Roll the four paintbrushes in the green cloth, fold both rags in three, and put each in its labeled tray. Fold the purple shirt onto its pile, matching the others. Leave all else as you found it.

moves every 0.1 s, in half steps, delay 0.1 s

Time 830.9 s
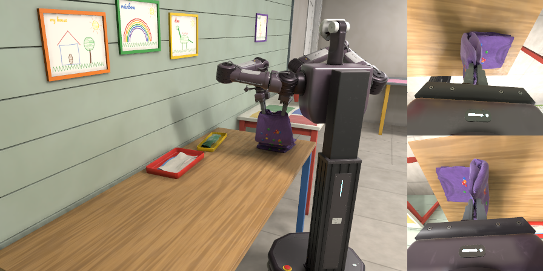C518 R615619716492598518453512412006e688525723 L590620729520598503547488588006e528552672

R505524516494500504500 L505524516494500504500e517474535
R511524518494500504500 L511522516494500504500
R515522517494500504500 L513518518494500504500
R515520517494500504500 L515520517494500504500
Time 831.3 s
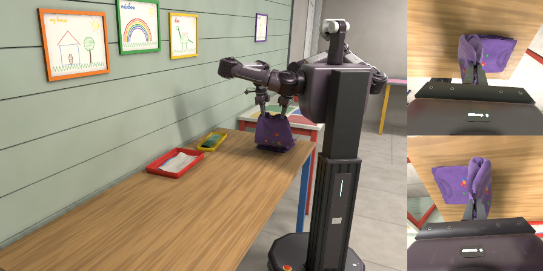C518 R616625720489599513453506412006e690529726 L591625733517599498547494588006e531547679

R515520519494500504500 L517518519494500504500
R515518519494500504500 L517516521496500502500
R519516521494502504500 L517516519496500502500
R517516521494502504500 L517516519494500504500
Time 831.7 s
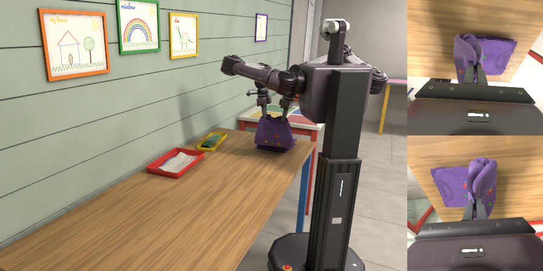C518 R618629725486599508453501412006e695533730 L594629738514599493547499588006e536545688

R517516519494500502500 L517516521
R519516521494500502500 L517516521496500502500
R515516519494500504500 L513514518494500502500
R515514517 L513512516496500504500
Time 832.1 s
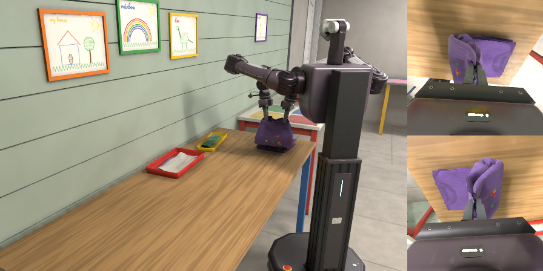C518 R622633730484599504453496412006e701536732 L597633743512599489547504588006e541544696

R513510514498500502500 L512510512498500502500
R508506508496500502500 L510506508498500502500
hold
R504500500
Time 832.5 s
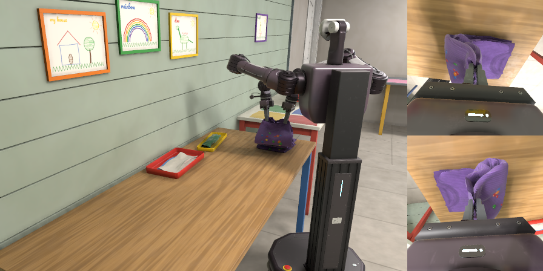C518 R624636733483599501453493412006e705539734 L599636746510599487547507588006e545544702

L502498498
hold
R502498498
hold
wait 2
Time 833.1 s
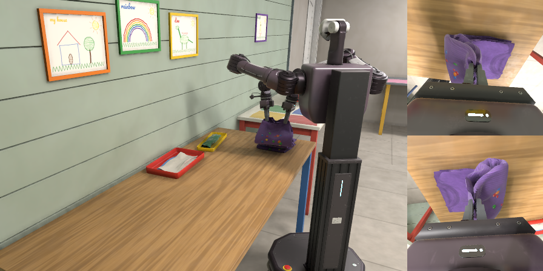C518 R624636733483599501453493412006e705539734 L599636746510599487547507588006e545544702

L504498498
hold
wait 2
R506504504498500502500 L504504504496500500500
R510510512496500504500e512508504 L508510512494500502500
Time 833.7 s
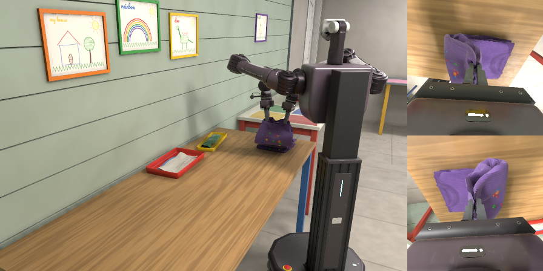C518 R624636733483598501453493412006e705539734 L599636746510599487547507588006e545544702

R515514519492500504500e518510505 L515514519492500504500
R517516521490500504500e518514505 L517516521490500506500
R517518523490500506500 L517518523490502506500
R517518521490500506500 L517518521492502506500
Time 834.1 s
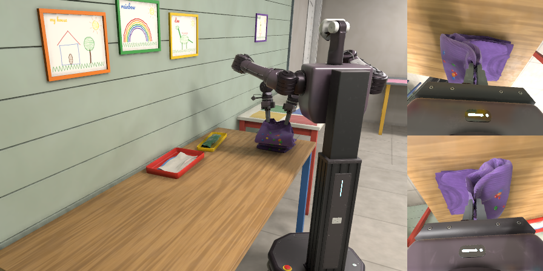C518 R626639738480598495454486413006e709541735 L602639751507598480546515587006e552545709

R517516521490502506500 L517516521492500506500e553504540
R515516521490500506500 L517516521490500504500e561498540
R515520521490500506500 L515518521490500504500e565498538
R517522519490500504500 L515520521490500506500e565508536
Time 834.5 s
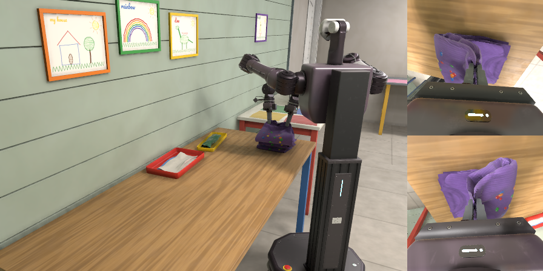C518 R629644743475596488454477414006e714545736 L605644756504596473546523586006e563545718

R515522519490500506500 L515522519492500506500e563518534
R513524518490500506500 L513526516490500506500e563522530
R513528514490500504500 L511526514490500506500
R510528512490500506500 L510528512490500506500
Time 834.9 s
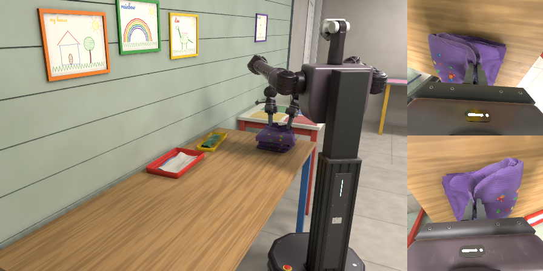C518 R632649748472594480455469416006e716550737 L608649761499594465545531584006e576548725

R510528512490502506500 L508528512492500506500
R511528514490502506500 L510530512492500504500
R510526512490500504500 L510526510490500504500
R508524510492500504500 L508524508492500504500e576536507
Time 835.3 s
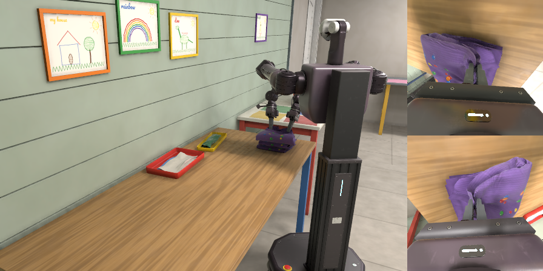C518 R634656751467591473456461419006e718556738 L610656764496591459543539581006e589555729

R506518508494500504500 L506518506494500504500
R506514504496500502500 L504512502496500504500
L504506498
R502502500
